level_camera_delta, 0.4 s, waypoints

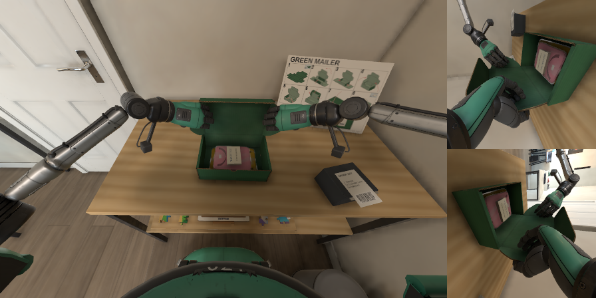R 183 358 402, -10 70 71, -99 1 -14, 28, tips 16 25 123, 21 67 124, 4 69 124, -12 69 122, -27 71 109. L -85 356 411, 13 70 70, -98 -1 19, 25, tips 16 -28 123, 21 -66 125, 4 -70 124, -12 -69 122, -28 -71 109. Base. Head 1 45. Camera 518, 0 77 63, 100 0 0

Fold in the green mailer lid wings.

R490500495500512500484t500510498i500493500m500494499r500495499l500494500 L509500494500488500478t501491498i500505500m500506500r500506500l500506500 B500500500 E499500
